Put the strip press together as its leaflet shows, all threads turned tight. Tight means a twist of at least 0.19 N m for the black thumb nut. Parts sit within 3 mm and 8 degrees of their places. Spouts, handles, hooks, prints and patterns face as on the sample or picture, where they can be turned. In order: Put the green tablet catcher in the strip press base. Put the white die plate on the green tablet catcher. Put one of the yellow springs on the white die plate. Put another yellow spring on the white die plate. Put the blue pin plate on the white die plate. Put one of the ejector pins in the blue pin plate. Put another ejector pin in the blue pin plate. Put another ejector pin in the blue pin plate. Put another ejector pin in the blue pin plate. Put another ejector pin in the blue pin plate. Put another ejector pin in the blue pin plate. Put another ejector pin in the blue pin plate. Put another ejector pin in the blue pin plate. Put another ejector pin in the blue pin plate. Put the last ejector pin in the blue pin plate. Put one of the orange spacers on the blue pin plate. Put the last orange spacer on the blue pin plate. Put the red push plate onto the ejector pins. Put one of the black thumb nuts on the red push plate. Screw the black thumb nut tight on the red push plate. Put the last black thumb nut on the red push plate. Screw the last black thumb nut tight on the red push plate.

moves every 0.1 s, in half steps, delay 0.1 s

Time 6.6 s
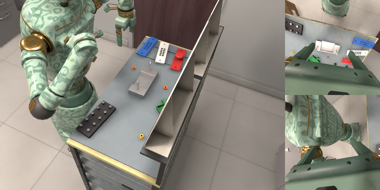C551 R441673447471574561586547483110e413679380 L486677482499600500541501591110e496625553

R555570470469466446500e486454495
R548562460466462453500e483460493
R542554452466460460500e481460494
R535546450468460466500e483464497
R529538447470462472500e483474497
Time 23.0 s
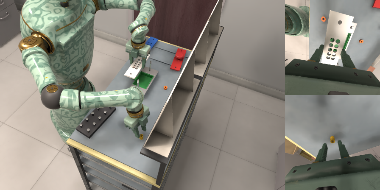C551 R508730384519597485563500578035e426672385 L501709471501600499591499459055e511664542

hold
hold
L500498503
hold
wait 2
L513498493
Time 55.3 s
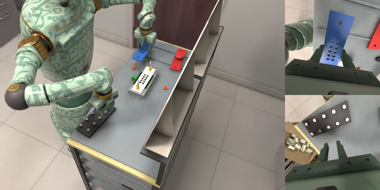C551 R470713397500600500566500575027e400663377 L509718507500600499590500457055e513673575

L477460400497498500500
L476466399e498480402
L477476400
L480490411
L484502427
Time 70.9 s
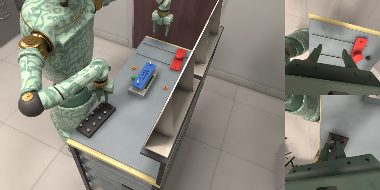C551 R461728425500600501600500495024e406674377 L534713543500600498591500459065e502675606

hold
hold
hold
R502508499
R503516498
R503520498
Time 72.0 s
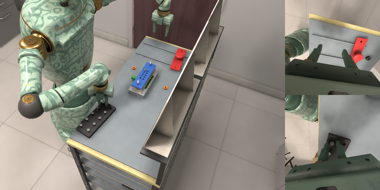C551 R462733425500600500600500495024e406677377 L534712543500600498591500459065e502674606

R500498500500500500486
hold
hold
R497500500500500500497
hold
hold
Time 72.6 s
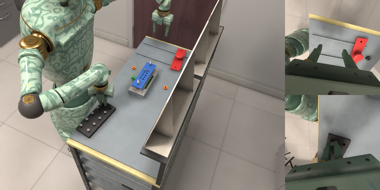C551 R461733424500600500600500495012e406677377 L534712543500600498591500459065e502674606

R500498500
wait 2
R498486501
R502470503
R514466512500498500500
R529466526500494500500
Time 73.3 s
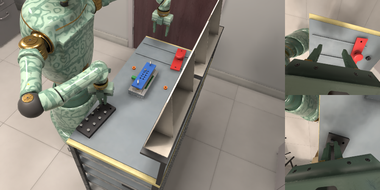C551 R463728425500600500600500496012e408674378 L534712543500600498591500459065e502674606

R547458540500490500500
R561446550500488500500
R568442557500486500500
R568442560500486500500
R568446560499486498500
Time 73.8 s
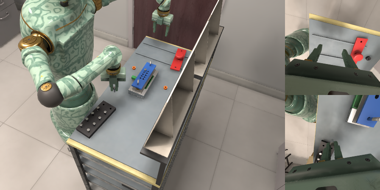C551 R479714439499600500600501507012e428666387 L534713543500600498591500459065e502674606

R571450560500486497500
R571454560502486499500
R575460562502486499500
R576472564500486497500
R577484565500486497500e561490581
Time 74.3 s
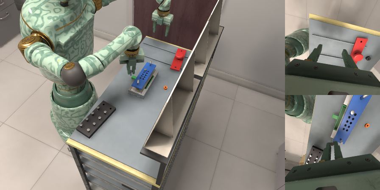C551 R498703456499600500598501520012e446657406 L534712543500600498591500459065e502674606

R576506564500486497500e557504582
R572526559499486498500e551518581
R557542545499488498500e536524563
R539548531500490497500e526530543
R523540518
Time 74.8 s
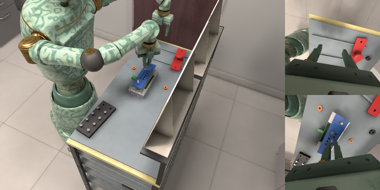C551 R515710470499600500595501532012e458661425 L534712543500600498591500459065e502675606

R510528507500496497500
R504514502
hold
hold
hold
hold
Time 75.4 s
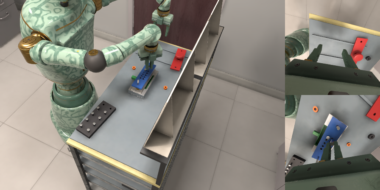C551 R517714471501600500594499533012e459664426 L534713543500600498591500459065e502675606

R498500501
R498502501
R498506501501500502500
R498508501
R498508501
R498508501
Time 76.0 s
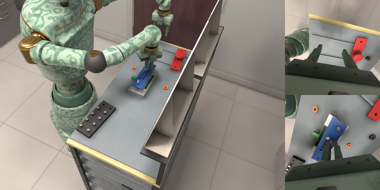C551 R517716472500600501594500533012e459665426 L534713543500600498591500459065e502675606

R500510500
R500510500
R497510500
R497510500
R498510501
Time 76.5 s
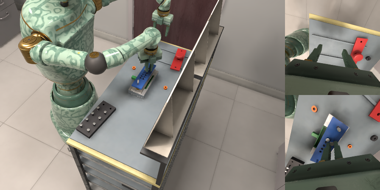C551 R517719471500600501594500533012e460667426 L534713543500600498591500459065e502675606

R498510501
R498510501
R498508501500500500507
hold
hold
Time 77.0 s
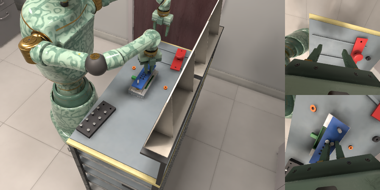C551 R517721472500600500594500533019e460668426 L534713543500600498591500459065e502675606

hold
R499498498
hold
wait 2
R497486500
R493474493500502500500
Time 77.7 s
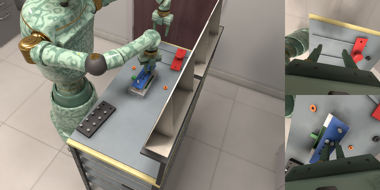C551 R517721472500600501594500533019e460667426 L534713543500600498591500459065e502675606

R476466473500506500500
R458466452500508500505
R445466434500510500500
R436468425500514500500
R431472422500514503500
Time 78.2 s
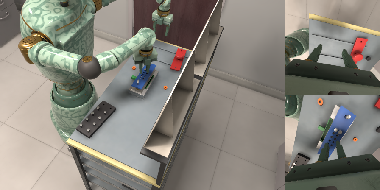C551 R507712460501600501596499527024e450662410 L534713543500600498591500459065e502675606

R430478420500514503500e438496424
R429486418498514501500
R429492418498512501500
R429500418500514503500
R430508420501514502500
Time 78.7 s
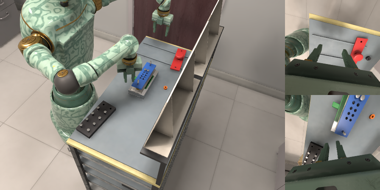C551 R489708438501600500599499514024e431662390 L534713543500600498591500459065e502675606

R430520420501514502500
R431532422500514503500
R436546428500514503500
R443554435498512501500
R455556448498510501500
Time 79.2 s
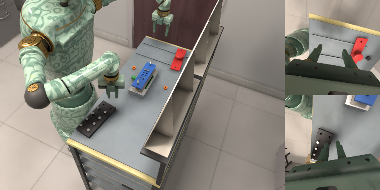C551 R472717418500600501600500501024e408668378 L534713543500600498591500459065e502675606

R467554465498510501500
R479540478
R486524488500504500500
R494512495
hold
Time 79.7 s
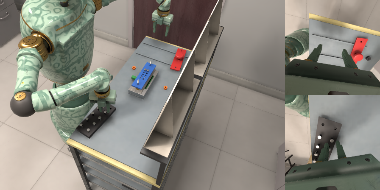C551 R465727410500600500600500495024e401673376 L534712543500600498591500459065e502675606

hold
hold
hold
R500508500
R501516502
R501518502
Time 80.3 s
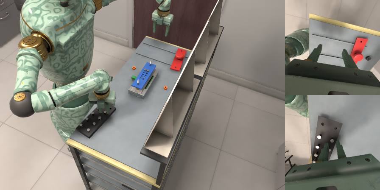C551 R465729410500600500600500495024e401674376 L534712543500600498591500459065e502675606

R498516501
R498514501
R498508501
R500502500
hold
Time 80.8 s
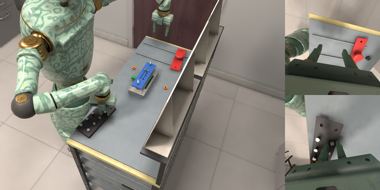C551 R465733410500600500600500495024e401675376 L534712543500600498591500459065e502675606

R500500500500500500486
hold
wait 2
R497500500500500500497
hold
hold
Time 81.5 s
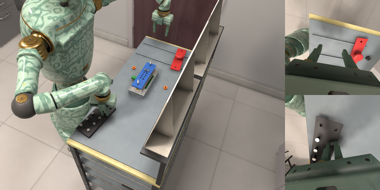C551 R465733410500600500600500495012e401675376 L534713543500600498591500459065e502675606

hold
R498484501
R498472504
R496468518
R494472536500502500500
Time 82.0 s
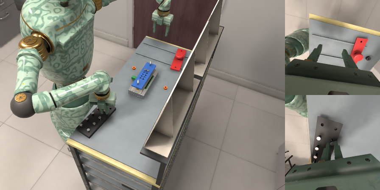C551 R465728412500600500600500495012e401673376 L534712543500600498591500459065e502675606

R506468560500504500500
R520462579500506500500
R537460585500506500500
R550462582500506500500
R558466577500506500500
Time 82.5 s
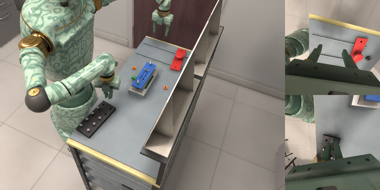C551 R472719431500600499599500490012e419669382 L534712543500600498591500459065e502675606

R566468574502506499500
R569470571502506499500
R570476570500506500500
R574482568500506500500
R575486566500506497500e568494570
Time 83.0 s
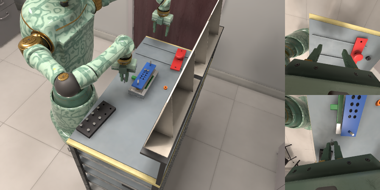C551 R491712451499600500599501484012e441664398 L534712543500600498591500459065e502675606

R575492566500506497500e563502573
R573500563500504497500
R561508554500504497500
R549514544500504497500
R531514529
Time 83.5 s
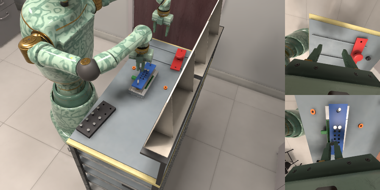C551 R508712467500600500598500479012e455664417 L534713543500600498591500459065e502675606

R517512517
R507508507
hold
hold
hold
R500498500500502500500
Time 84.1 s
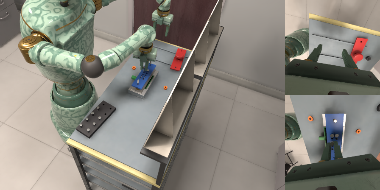C551 R510714469500600500598500479012e457666420 L534712543500600498591500459065e502675606

hold
R500502500
R500506500502500499500
R500508500
R499508498
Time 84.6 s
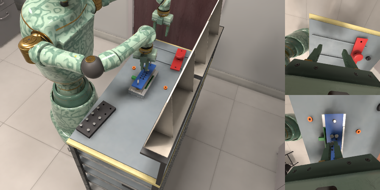C551 R511715469501600501598500478012e457667420 L534713543500600498591500459065e502675606

R497508500
R498510501
R500510500
R500510500
R498510501
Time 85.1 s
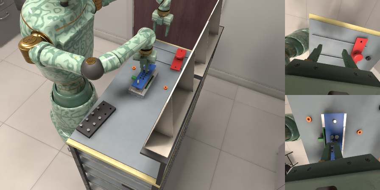C551 R511718469501600501598500478012e457668420 L534713543500600498591500459065e502675606

R498510501
R499510498
R499510498500500500507
R498508501
hold
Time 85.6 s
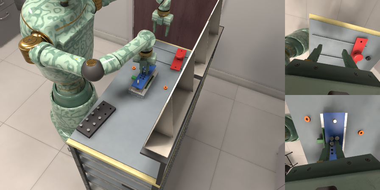C551 R511721469501600501598500478019e457670420 L534713543500600498591500459065e502675606

hold
R497496500
R496482498
R491466491500498500500
R471454474500496500500
R450450455500494500505
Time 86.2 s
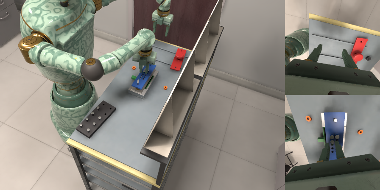C551 R509717468501600501598500479019e455666416 L534713543500600498591500459065e502675606

R434464436500494500500e452486426
R426486428500494503500e443502421
R420504424500494503500
R419512425500494503500
R419522425500494503500
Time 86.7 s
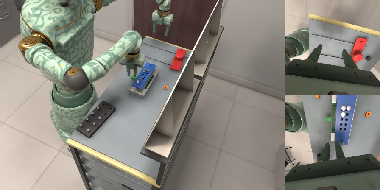C551 R491712450501600501599499485022e439666395 L534713543500600498591500459065e502675606

R423528427498494501500
R423534427498494501500
R423536427500494503500
R426536428500494503500
R428538431500494500500
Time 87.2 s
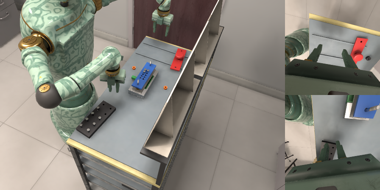C551 R471720430500600500600500490024e414670380 L534712543500600498591500459065e502675606

R435534441500494500500
R448526451500496503500
R464518467500498503500
R478510479498498501500
R487504489
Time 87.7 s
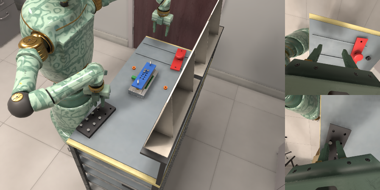C551 R457727417500600500600500494024e397673375 L534712543500600498591500459065e502675606

hold
hold
hold
hold
R500508500
R500516503
